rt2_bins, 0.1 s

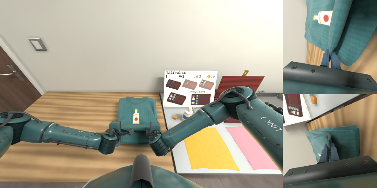R 437 -68 103, 73 -1 -69, -69 1 -73, 7. L 445 132 102, 73 1 -68, -68 0 -73, 7. Base. Head 0 40. Camera 114 0 643, 77 0 -64, 0 -100 0

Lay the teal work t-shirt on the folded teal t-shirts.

0 126 128 126 128 128 128 245 126 128 127 128 127 128 243 128 128 128 128 128
